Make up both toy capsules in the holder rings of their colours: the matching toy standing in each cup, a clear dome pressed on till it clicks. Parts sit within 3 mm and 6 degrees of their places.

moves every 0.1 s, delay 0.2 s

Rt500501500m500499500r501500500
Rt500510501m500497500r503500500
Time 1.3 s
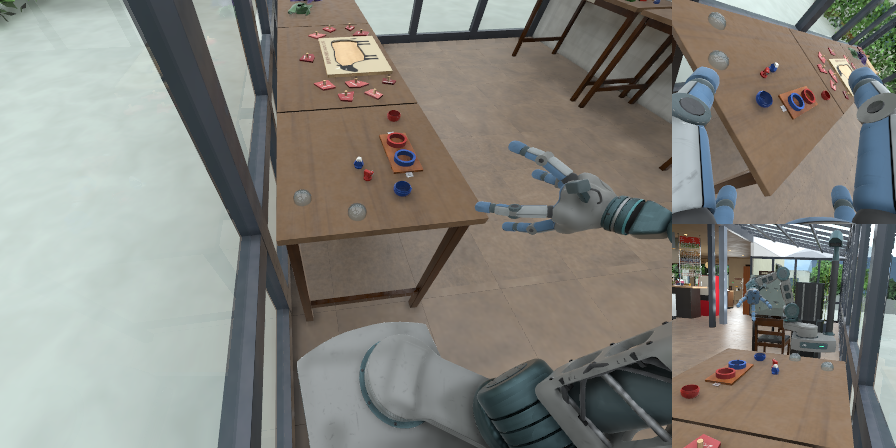C552 R595603349453544577586500552160t500407658i593500658m500593658r407500658e587551260

Rt500525505m500483505r522500506
Rt500526504m500482505r522500506
Rt500525501m500482504r522500505
Rt500519498m500488502r523500503
Rt500516497m500491501r523500502
Rt500511497m500492500r523500500
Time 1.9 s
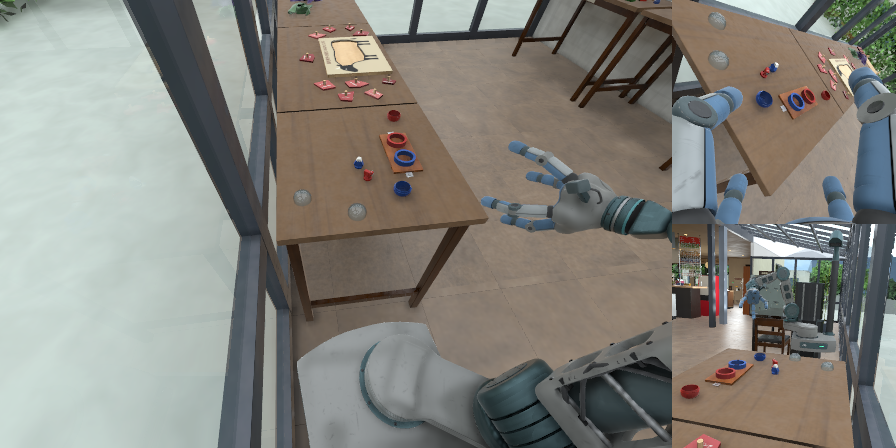C552 R595603349453544577586500552122t500435662i593500658m500576662r428500663e587551260

Rm500493500r522500499
Rm500494499r522500497
Rm500494499r522500496
Rm500494499r521500495
Rm500494499r521500493
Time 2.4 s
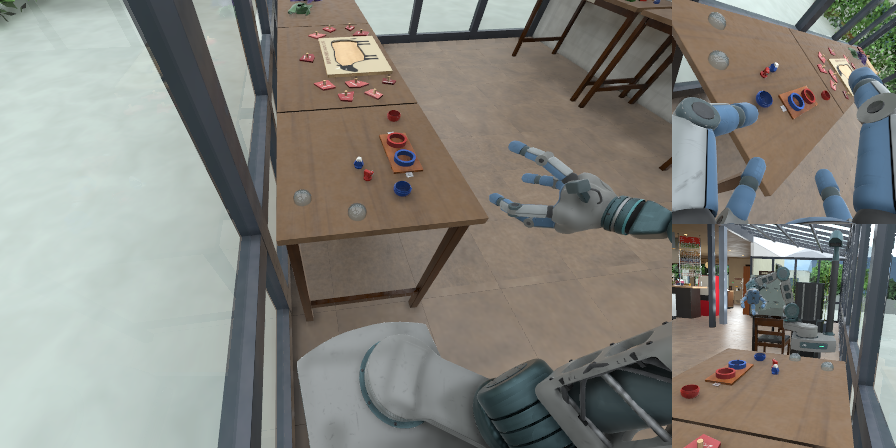C552 R595603349453544577586500552093t500452658i593500658m500564663r460500664e587551260

Rm500494498r520500492
Rm500494498r520500491
Rm500494498r519500489
Rm500494498r518500488
Rm500494498r517500487e499498503
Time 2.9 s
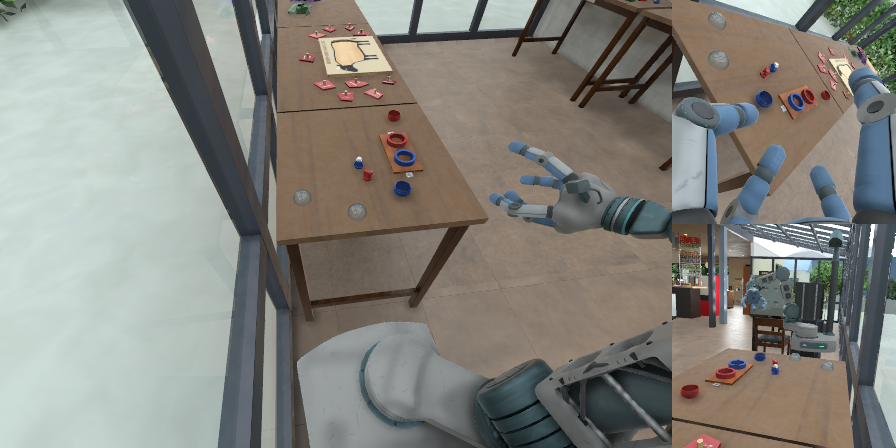C552 R595603349453544577586500552083t500452658i593500658m500555661r491500654e587551260

Rr516500486
Rr514500486
Rm500499499r509500488
Rr506500491
Rr503500492
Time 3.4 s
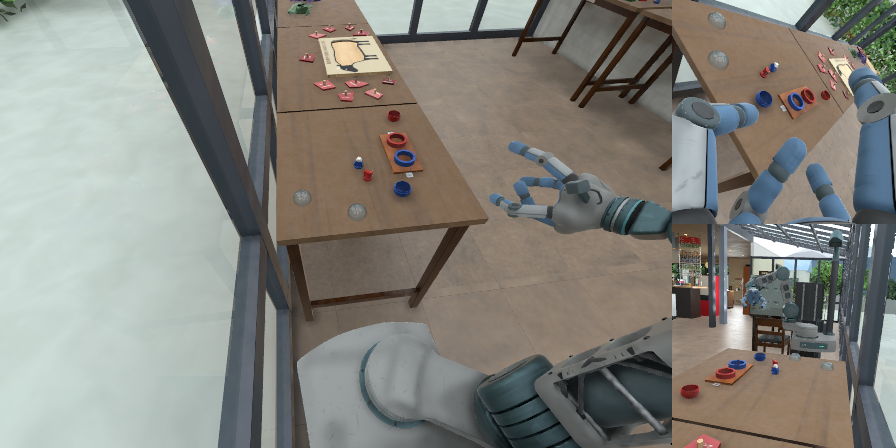C552 R595603349454544577586500552076t500452658i593500658m500548658r516500636e586550261

Rr503500493
Rr502500493 B503500494
Rr502500493 B508500482
Rr501500493 B513500466
R500500500r501500493 B518499453
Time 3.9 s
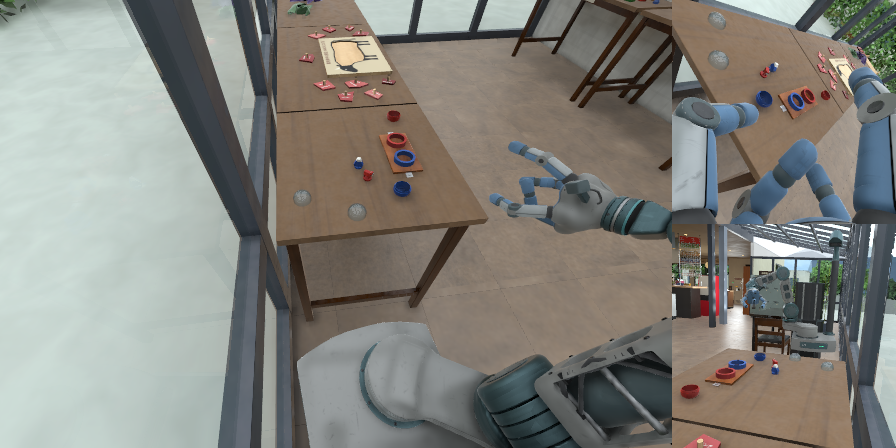C552 R595603349453544577586500552076t500452658i593500658m500547657r523500623e586550261

Rr501500493 B523499443
R501500500r500500493 B527498437
Rr500500493 B529498431
Rr500500493 B530498428
Rr500500493 B530498429
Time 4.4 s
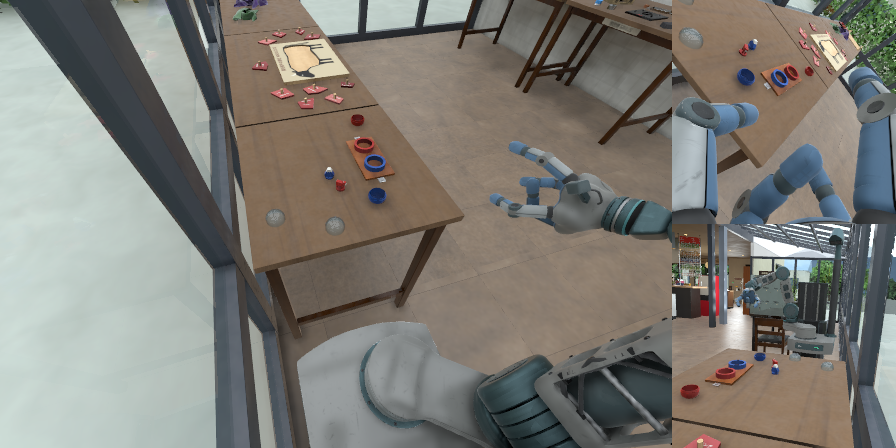C552 R596603349453544577586500552076t500452658i593500658m500547657r525500613e587550261

Rr500500493 B529498431
Rr499500493 B526498436
Rr499500494 B523498445
B519499456
B514499468
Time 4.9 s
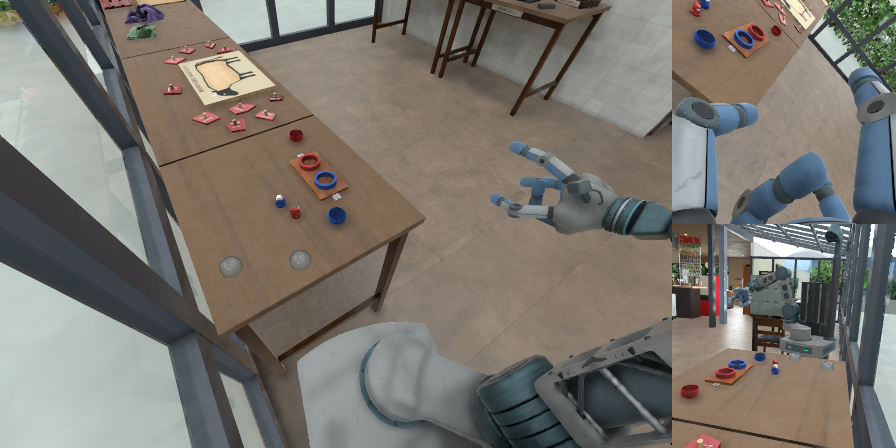C552 R596603349453544577586500552076t500452658i593500658m500547657r524500602e587550261

R499500500 B509499480
B504500492
R499500501
hold
hold
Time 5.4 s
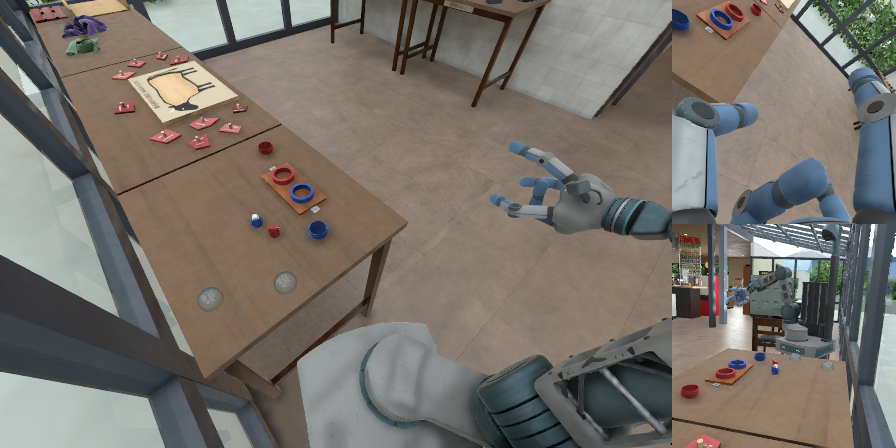C552 R595603349453544577586500552076t500452658i593500658m500547657r524500598e587550261

R498501500
R488503501499500499500
R476506504498499499500
R462510506498498498500
R453513507497498498500
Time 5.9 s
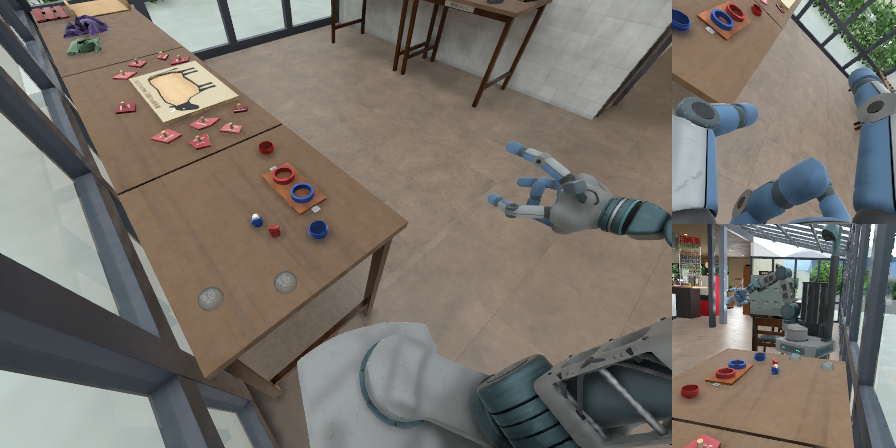C552 R593603350454545577586500552076t500452658i593500658m500547657r524500598e585550261

R448514507496498497500
R447514507496498497500
R447515507497498498500e482500486
R447515507497498498500e492501485
R447515506496498497500e499501488
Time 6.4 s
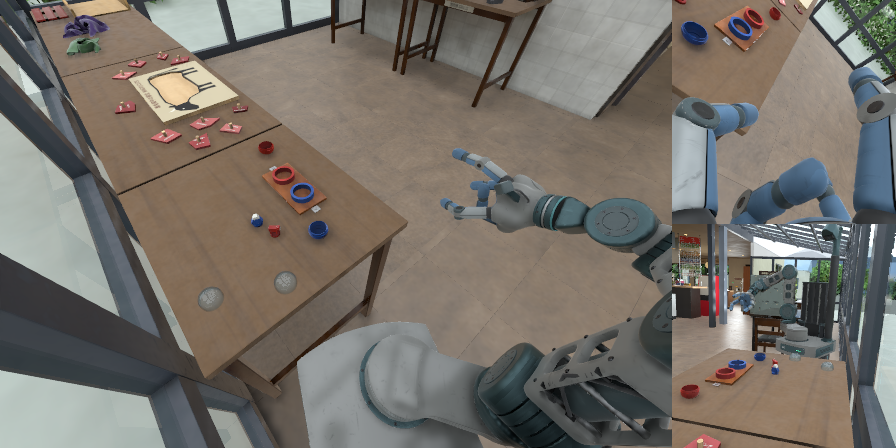C552 R569610353453551572584500555076t500452658i593500658m500547657r524500598e571548257

R446514507496497497500e503500493
R446514508496498498500e506499501
R446514508497498498500e507499509
R445514507497498497500e506500517
R446515508497498497500
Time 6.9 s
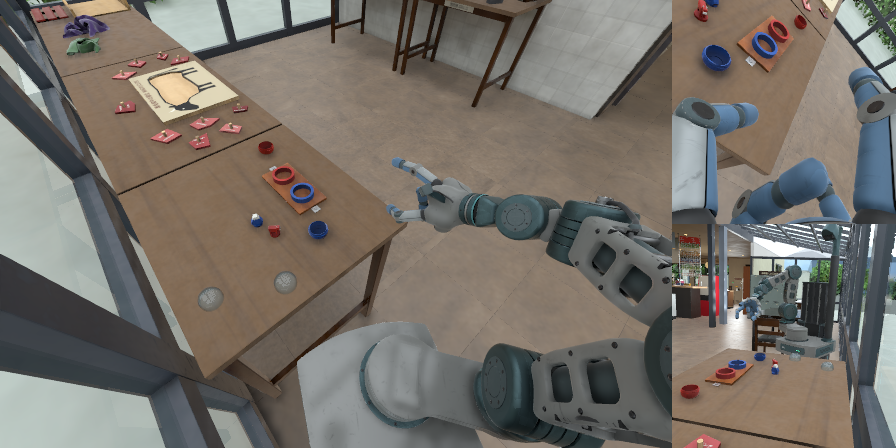C552 R541619357452557567581500558076t500452658i593500658m500547657r524500598e571548253

R446516509496497497500
R446516508495497497500
R447519508495498497500
R448523507497498498500e483502547
R453528507498498498500e479503549
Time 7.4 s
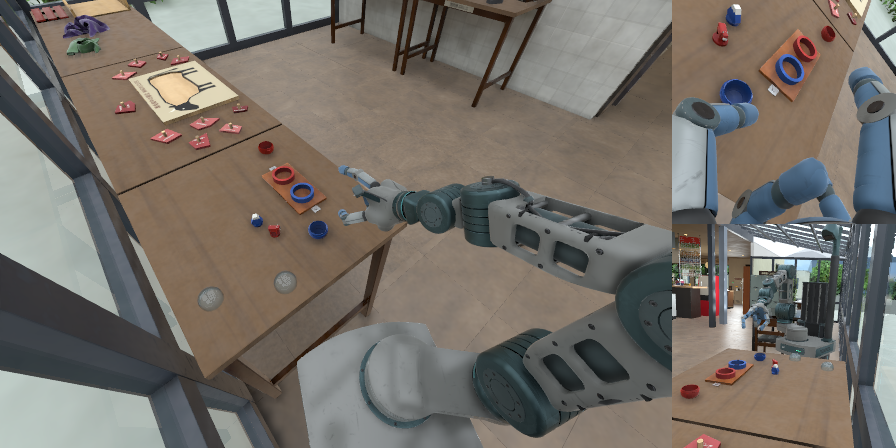C552 R513627361453565560578500562076t500452658i593500658m500547657r524500598e572548268

R460530507e474504545
R472527504499500499500e475504534
R484521502
R493512501
R498504500500499500500
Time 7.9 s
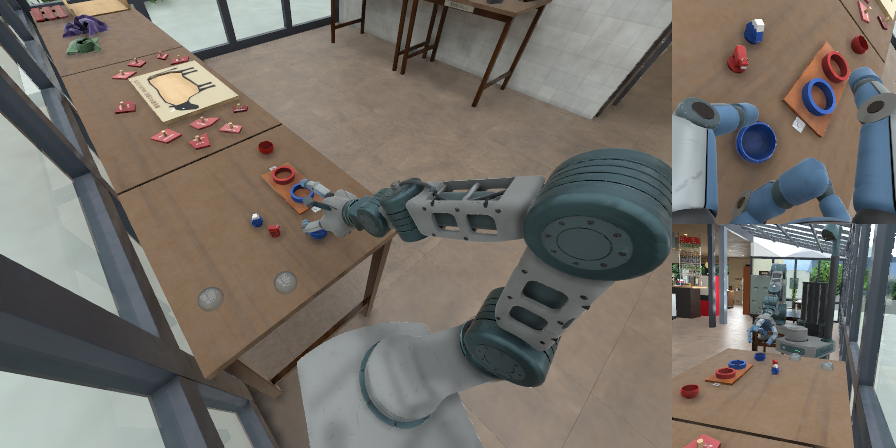C552 R491641364454569556577500564076t500452658i593500658m500547657r524500598e561550290

hold
hold
R500500500
R500505500
R500513499
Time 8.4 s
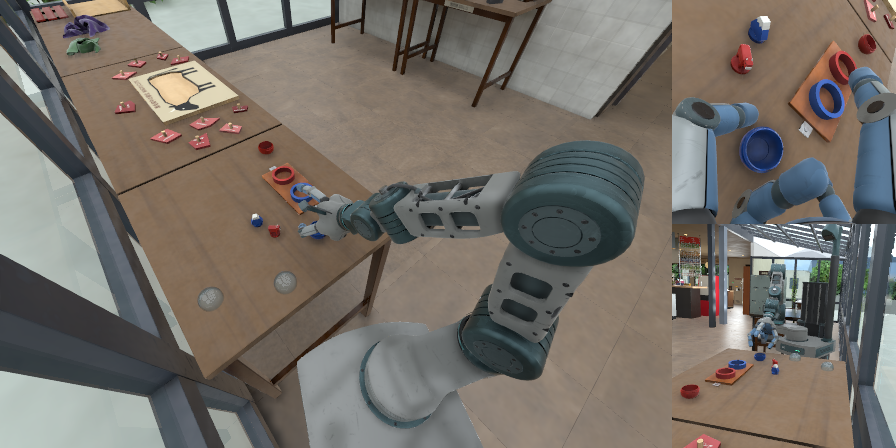C552 R489644365453569555576500565076t500452658i593500658m500547657r524500598e558550293

R500519499
R500519499
R500518499
R500516499
R500511499
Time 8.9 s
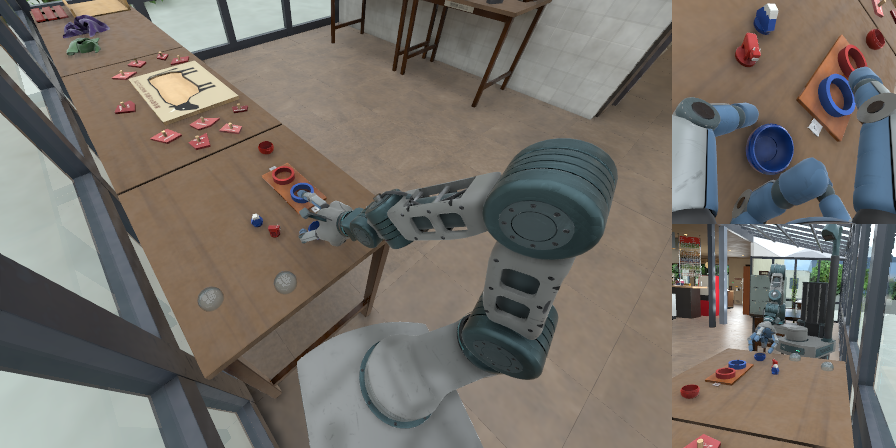C552 R489651364453569555576500565076t500452658i593500658m500547657r524500598e554552296

hold
hold
hold
hold
Rt500512500m500489500
Rt500515500m500487501
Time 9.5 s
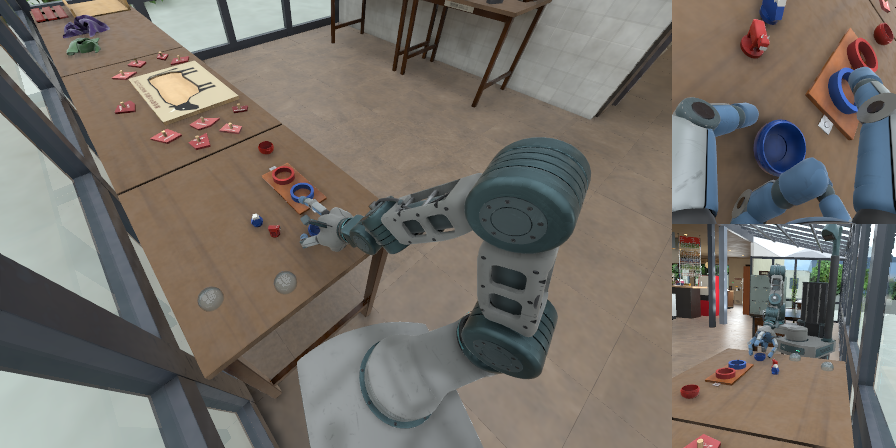C552 R489655364453569555576500565076t500452658i593500658m500547657r524500598e551553298

Rm500487500
hold
Rt500504499m500492499
Rt500506498m500489498
Rt500508497m500485497
Rt500510496m500483495
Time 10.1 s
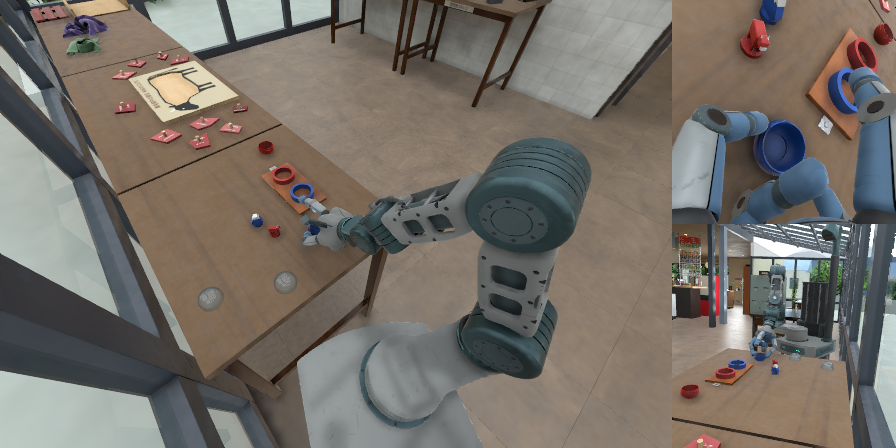C552 R489655364453569555576500565052t500465658i593500658m500536658r524500598e551553298

Rt500511496m500481493
Rt500511496
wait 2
R500489501
R499476503
R495463512
R491460523500501500500
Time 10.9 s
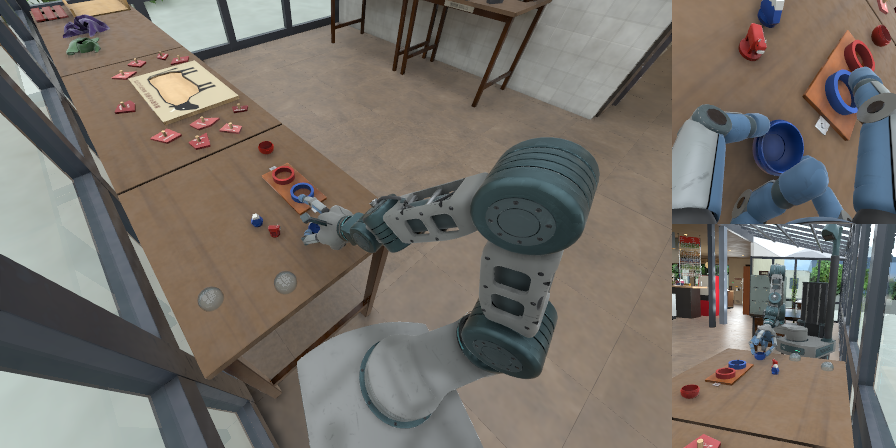C552 R489652364453569555576500565047t500467657i593500658m500533658r524500598e553553297

R486469537500502500500
R482482546500502500500
R480494552500502500500
R480501552500502500500
R481510548500502501500
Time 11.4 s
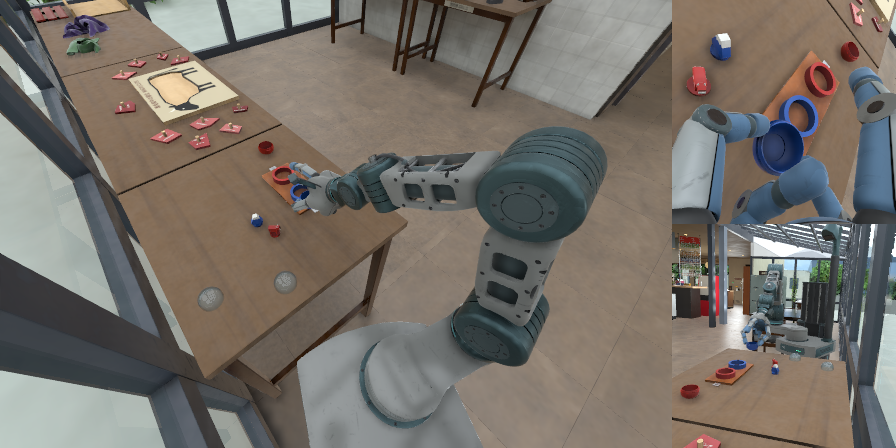C552 R482637381455569556578500563047t500467657i593500658m500533658r524500598e555551300

R483518542
R490522526501501500500
R496521511e490513511
R500513501e496509503
R501505500e499503501
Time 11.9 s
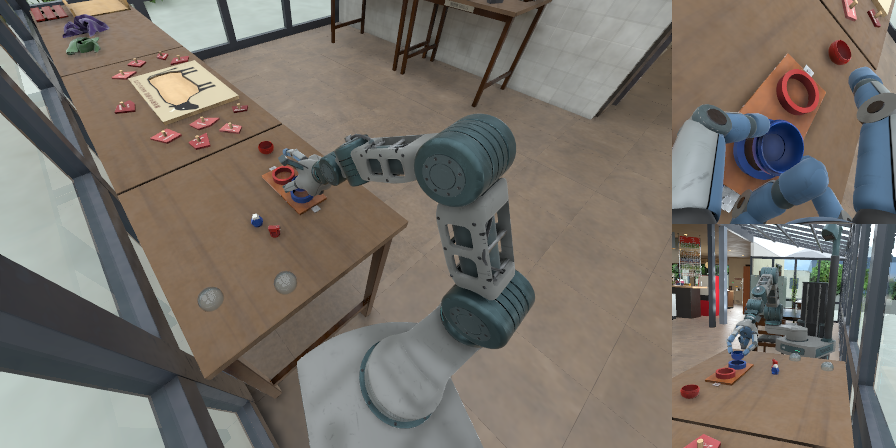C552 R474645401456570557579500561047t500467657i593500658m500533658r524500598e543558319

hold
hold
hold
R500506498
R501512498
